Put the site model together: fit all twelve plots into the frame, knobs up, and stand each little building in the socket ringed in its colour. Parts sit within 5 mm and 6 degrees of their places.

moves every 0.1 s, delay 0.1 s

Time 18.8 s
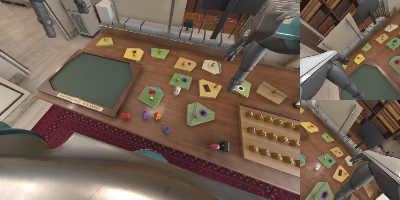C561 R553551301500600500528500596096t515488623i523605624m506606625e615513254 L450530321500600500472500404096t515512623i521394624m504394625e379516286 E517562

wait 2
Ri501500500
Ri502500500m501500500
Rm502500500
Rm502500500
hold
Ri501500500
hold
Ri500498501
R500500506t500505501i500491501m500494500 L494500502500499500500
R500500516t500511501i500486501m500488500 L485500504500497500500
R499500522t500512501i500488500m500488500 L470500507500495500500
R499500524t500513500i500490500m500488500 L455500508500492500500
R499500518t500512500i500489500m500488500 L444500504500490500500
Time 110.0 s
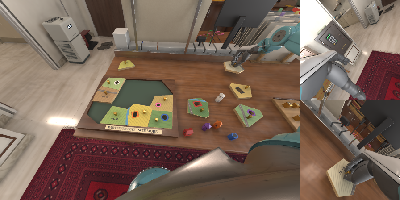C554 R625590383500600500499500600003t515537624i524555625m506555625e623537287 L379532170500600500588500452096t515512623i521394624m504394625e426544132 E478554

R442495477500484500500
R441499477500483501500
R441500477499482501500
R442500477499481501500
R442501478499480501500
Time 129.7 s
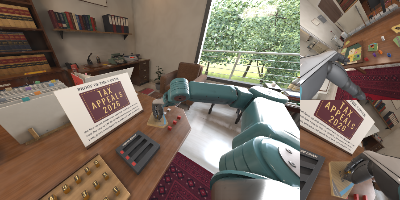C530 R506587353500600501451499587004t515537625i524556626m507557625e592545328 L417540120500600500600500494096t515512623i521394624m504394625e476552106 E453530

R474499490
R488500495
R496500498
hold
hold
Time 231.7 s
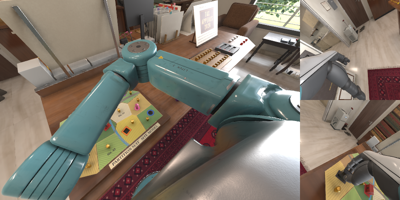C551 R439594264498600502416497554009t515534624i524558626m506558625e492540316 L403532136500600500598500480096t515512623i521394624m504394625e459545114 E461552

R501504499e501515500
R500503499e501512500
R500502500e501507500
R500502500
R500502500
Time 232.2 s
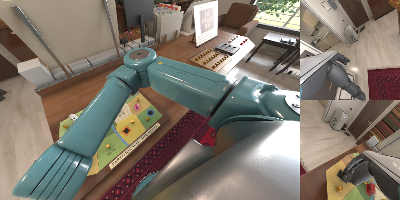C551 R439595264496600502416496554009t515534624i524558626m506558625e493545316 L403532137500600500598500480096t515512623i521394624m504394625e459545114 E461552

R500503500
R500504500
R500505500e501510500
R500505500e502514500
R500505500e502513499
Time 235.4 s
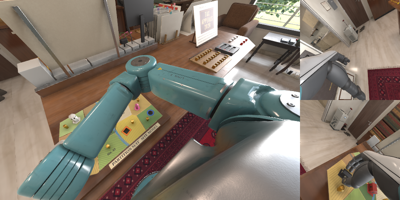C551 R439596264496600502416496554028t515525625i523568626m506568626e493550316 L403532137500600500598500480096t515512623i521394624m504394625e459545114 E461552

R515475538500497500500
R521485550500497500500
R526494557500497499500e559493539
R530498558500496499500e568494535
R533499556500495499500e573497528
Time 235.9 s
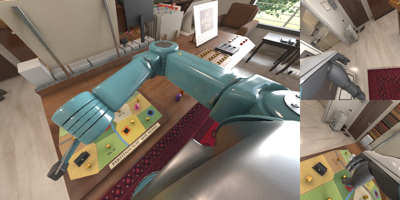C551 R447586285496600502414496551028t515525625i523568626m506568626e512544332 L403532137500600500598500480096t515512623i521394624m504394625e459545114 E461552

R536501553499495499500e576498520
R538501551499495499500e578497511
R542500549500494499500e579496502
R546500545500494499500e578495493
R549500541500494499500e576494485
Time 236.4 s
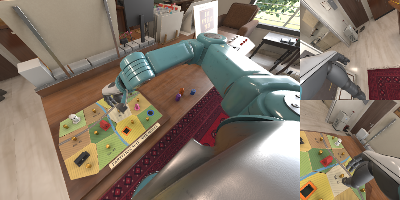C551 R467586313497600501409497541028t515525625i523568626m506568626e553542342 L403532137500600500598500480096t515512623i521394624m504394625e459545114 E461552

R552499537500494499500
R556500532500494499500
R559500527500494499500
R561500521500494499500
R562500516500494499500
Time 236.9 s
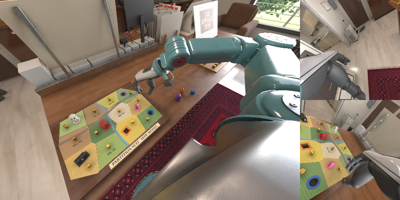C551 R495586332498600500405498531028t515525625i523568626m506568626e592539328 L403532137500600500598500480096t515512623i521394624m504394625e459545114 E461552

R563500511500494499500
R562503506500495499500e538494448
R559507501500496499500e532497448
R548512499500497499500
R530516499
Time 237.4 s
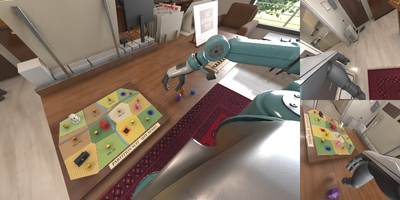C551 R528587337499600500402499522028t515525625i523568626m506568626e616535301 L403532136500600500598500480096t515512623i521394624m504394625e459545114 E461552

R514515499
R504508500500499499500
hold
hold
hold
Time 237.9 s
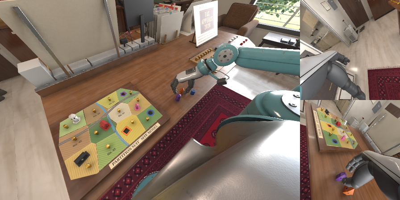C551 R536592337500600500402499520028t515525625i523568626m506568626e619534295 L403532137500600500598500480096t515512623i521394624m504394625e459545114 E461552

R500509500
R500518499
R500521500
R500519500
R500511500
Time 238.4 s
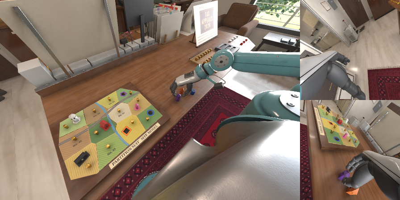C551 R536598337500600500402500520028t515525625i523568626m506568626e618534296 L403532137500600500598500480096t515512623i521394624m504394625e459545114 E461552

R500504500
hold
hold
Rt500504500i500496500m500496500
Rt500507500i500494500m500494500
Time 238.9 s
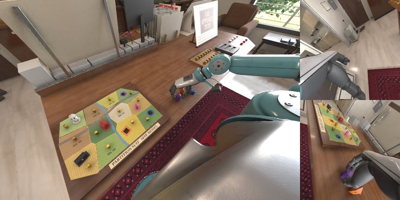C551 R536601337500600500402500520028t515525625i523568626m506568626e618534297 L403532137500600500598500480096t515512623i521394624m504394625e459545114 E461552

Ri500494500m500494500
Rt500505500i500493500m500494500
Rt500505500i500493500m500494500
Rt500500499i500499499m500494499
R500500500499500499500t501505498i500496498m500498498
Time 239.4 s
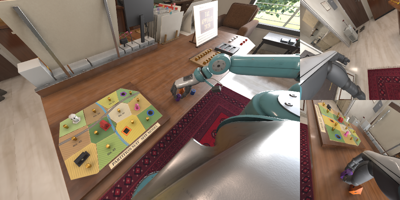C551 R536601337500600500402500520014t515531625i524560627m506560626e618534297 L403532137500600500598500480096t515512623i521394624m504394625e459545114 E461552

Rt501512497i499494498m500496498
R500500500500500500500t501515496i499493498m500496498
hold
R500498500t502512497
R499490500
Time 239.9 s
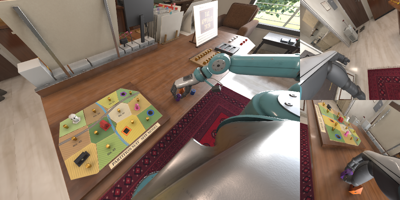C551 R536601337500600500402500520012t514533624i524559626m507559626e618534297 L403532137500600500598500480096t515512623i521394624m504394625e459545114 E461552

R498478500m499494497
R490465501500495500500
R480458502500489500500
R464465504500484501500t502513496i498493498m500495498
R451478504500480501500t502515495i498492497
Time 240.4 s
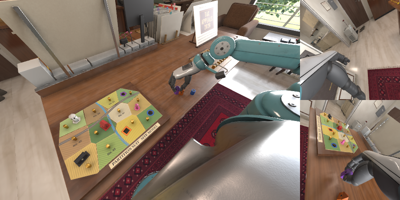C551 R530586338500600500400500509012t515532625i524559626m506559625e617534300 L403532137500600500598500480096t515512623i521394624m504394625e459545114 E461552

R444490505500478501500m500494497
R444496505500476500500t502516495i498491497
R445499504500475501500i498490497m500493497
R445500504500475501500e443504542
R446501505500475501500
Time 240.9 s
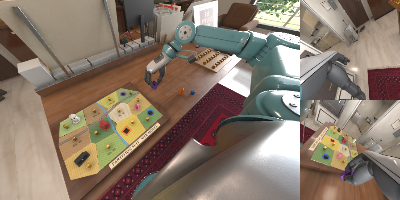C551 R501581340499600499406499466011t515533624i524560626m507559625e594538327 L403532137500600500598500480096t515512623i521394624m504394625e459545114 E461552

R445500505500475501500
R444500505500476501500
R444502505500478501500
R447512504500481501500
R455522503501485501500e442507501
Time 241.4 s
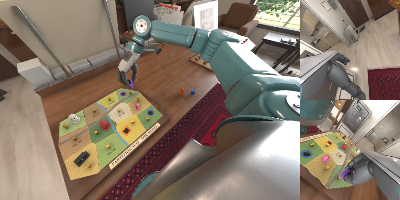C551 R471582342498600498429497429011t515533624i524559626m507559625e558540341 L403532136500600500598500480096t515512623i521394624m504394625e459545114 E461552

R473526502501491501500
R491524501
R500515501501500500500
R501505501
hold
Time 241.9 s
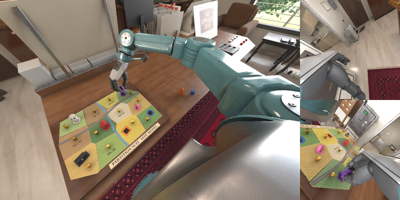C551 R461593342498600498438497421011t515533624i524559626m507559625e541545341 L403532137500600500598500480096t515512623i521394624m504394625e458545114 E461552

hold
hold
R499502499500501499500
R498504498500502498500
R499505499
R500504500
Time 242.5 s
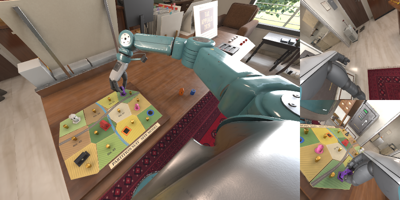C551 R461594342500600498437499422011t515533624i524559626m507559625e541545341 L403533137500600500598500480096t515512623i521394624m504394625e459545114 E461552

R500503500
R500502500
R500502500
R500503500
R500504500
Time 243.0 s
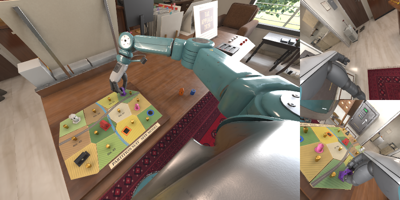C551 R461595342500600498437499423011t515533624i524559626m507559625e541546341 L403533137500600500598500480096t515512623i521394624m504394625e459545114 E461552

R500505500
R500505500
R500505500
R500503500
hold
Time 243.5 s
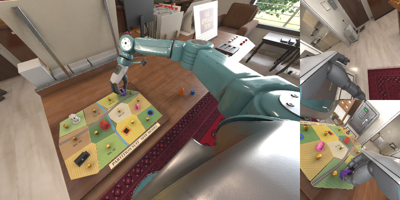C551 R461598342500600498437499423011t515533624i524559626m507559625e540547341 L403532137500600500598500480096t515512623i521394624m504394625e459545114 E461552

hold
Rt501509497i499495498m499496498
Rt500501500i500499500m500499500
Rt500499500i500501500m500501500
Rt500499500i500502500m500502500
Rt500498500i500502500m500502500
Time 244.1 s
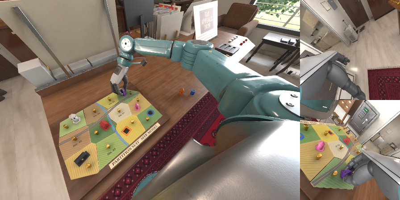C551 R461598342500600498437499423015t515531625i524561626m507560626e540548341 L403533137500600500598500480096t515512623i521394624m504394625e459545114 E461552

Rt500498500i500503500m500503500
Rt500493500i499508500m500508500
Rm500508500
hold
hold
hold
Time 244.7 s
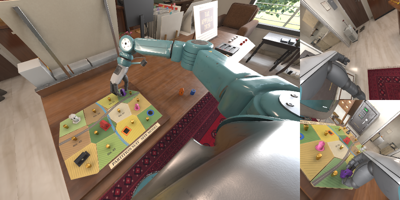C551 R461598342500600498437499423030t515524625i524569626m507569625e540547341 L403532137500600500598500480096t515512623i521394624m504394625e459545114 E461552

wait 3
R500495500
R500485500
R508476500500499500500
R525472501500496500500
R543476503500492500500e534487502
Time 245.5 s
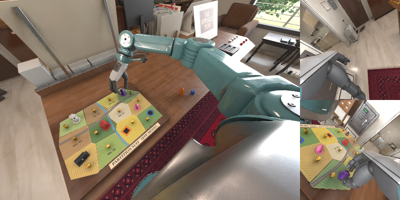C551 R462592342500600499437499422031t515524625i524570626m507570626e542545341 L403533137500600500598500480096t515512623i521394624m504394625e459545114 E461552

R557488504500489500500e543491500
R564497504500487500500
R566501504500485499500
R566501504500484499500
R566500504500484499500
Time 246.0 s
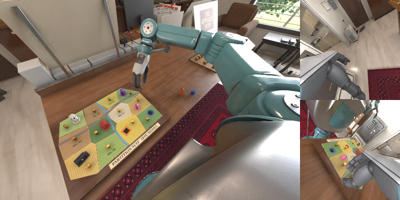C551 R492586344500600500454499411031t515524625i524570626m507570626e564542340 L403532136500600500598500480096t515512623i521394624m504394625e459545114 E461552

R566501505500484500500
R566501505500484500500e536494485
R566502504500485499500
R564504504500487499500
R553510503499490499500
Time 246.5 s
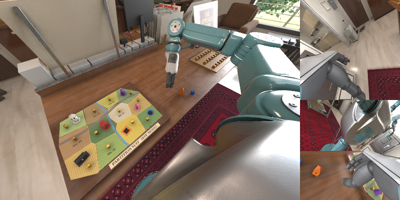C551 R526586347499600501481500402031t515524625i524570626m507570626e585540333 L403532137500600500598500480096t515512623i521394624m504394625e459545114 E461552

R533516502499494499500
R516516501500497499500
R506509501
hold
hold
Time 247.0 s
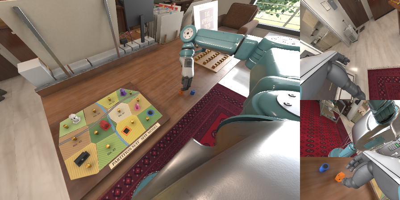C551 R543592348500600500491500400031t515524625i524570626m507570626e593540328 L403532137500600500598500480096t515512623i521394624m504394625e459545114 E461552

R500509500500499500500
R500518500
R500522499
R500520499
R500513500
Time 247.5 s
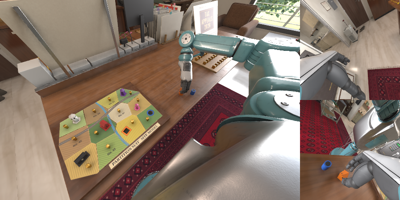C551 R543598348500600500492500400031t515524625i524570626m507570626e593542328 L403532137500600500598500480096t515512623i521394624m504394625e459545114 E461552

hold
hold
hold
Rt500507500i500492500m500494500
hold
Rt500506500i500492499m500494500
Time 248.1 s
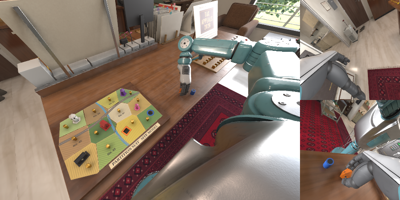C551 R543601348500600500492500400028t515525625i524568626m507569626e592542328 L403532137500600500598500480096t515512623i521394624m504394625e459545114 E461552

Rt500505500i500492499m500494500
Rt500501500i500498500m500494500
Rt501504499i500498499m500498499
Rt501511497i499496498m499497498
Rt502517495i499493498m499495497
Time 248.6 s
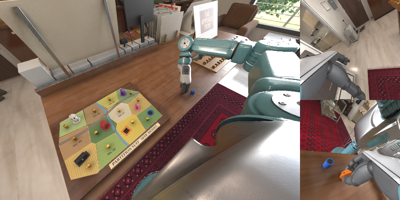C551 R543601348500600500492500400017t515529625i524561626m507562626e592542328 L403532137500600500598500480096t515512623i521394624m504394625e459545114 E461552

R500495500t502518494i499492497m499493496
R500485500i498490497m500492497
R496472496500497500500i498490497
R489459490500494500500
R477460482499489500500t501516495
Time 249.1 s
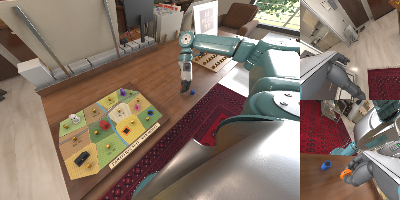C551 R542595348500600500493500400015t515532624i524561626m507562625e593541328 L403532137500600500598500480096t515512623i521394624m504394625e458545114 E461552

R464472472499485500500e479495514
R456485465499482499500
R455493463499481500500
R455498462499479500500
R455500463499478500500
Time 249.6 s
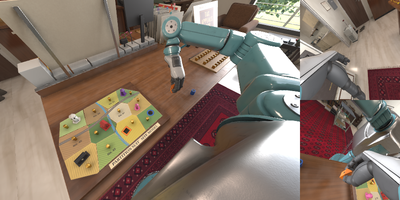C551 R524582333500600500521500402015t515531624i524560626m507562626e581540335 L403532137500600500598500480096t515512623i521394624m504394625e459545114 E461552

R455500464499478500500e446501516
R456500464499478500500e442500512
R456500463499479501500e439494507
R455500463499479501500e436490501
R454500463499480500500e434484495
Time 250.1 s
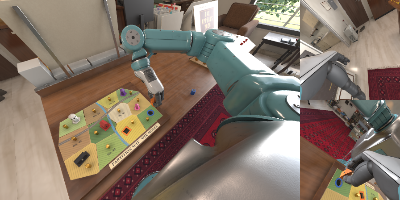C551 R500581312501600499558499419015t515531624i524560626m507562626e551540342 L403532136500600500598500480096t515512623i521394624m504394625e459545114 E461552

R454501462499481500500e432487488
R456507464499483500500e438497483
R461517468499485501500e445506479
R472524477500490501500e462504483
R487525489500495501500e482503491
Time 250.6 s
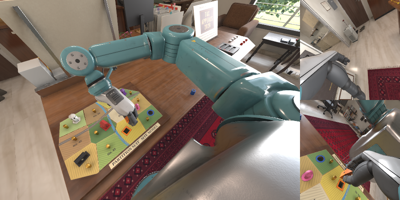C551 R477585293503600498582497443015t515531624i524560626m507562626e516537335 L403532137500600500598500480096t515512623i521394624m504394625e459545114 E461552

R497519498e496504498
R500509501
hold
hold
hold
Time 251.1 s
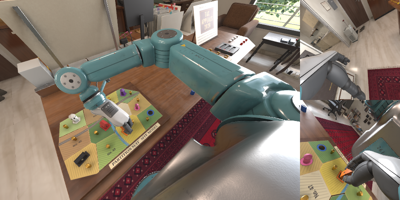C551 R473593290502600499584498447015t515531624i524560626m507562626e511538332 L403532137500600500598500480096t515512623i521394624m504394625e459545114 E461552

R501501500500502500500
R501504500499506499500
R502505500499507499500
R501504500
R500503500
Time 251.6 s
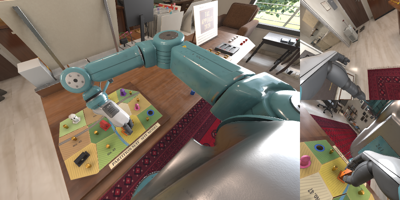C551 R474594290503600497580496441015t515531624i524560626m507562626e513539333 L403532137500600500598500480096t515512623i521394624m504394625e459545114 E461552

hold
R500502500
R500502500
R500503500
R500505500
